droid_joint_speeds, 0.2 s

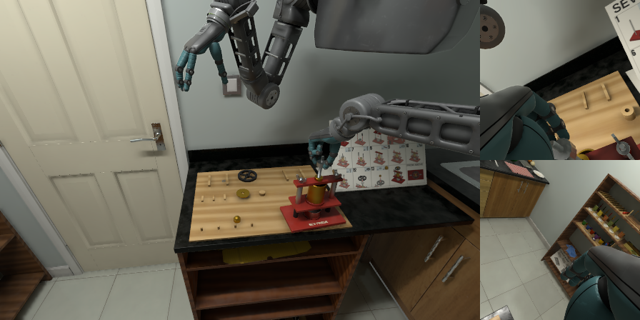R joints 9 11 -9 144 6 -115 16, 412 -205 1342, 0 0 -100, 100 0 0, 96, tips 15 -12 123, 21 106 124, 4 106 125, -13 107 122. L joints 44 43 -105 132 38 -46 -8, 147 7 1101, 0 0 -100, 23 97 0, 20, tips 15 -29 124, 24 -65 124, 5 -64 124, -10 -42 56. Torso joints 685. Base. Camera 687 339 1465, -49 -70 -51, -81 58 -2

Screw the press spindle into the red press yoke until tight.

[0.00, 0.00, 0.00, 0.00, 0.00, 0.00, 0.00, 0.00, 0.000, 0.000, 0.000, 0.000, 0.000, 0.000, 0.000, 0.000, 0.000, 0.000, 0.000, 0.000, 0.95, -0.62, -0.50, -0.45, 2.04, -0.05, -2.35, 0.95, 0.000, 0.000, 0.000, 0.000, 0.000, 0.000, 0.000, 0.000, 0.000, 0.000, 0.000, 0.000, 0.000, 0.000, 0.000, 0.00]
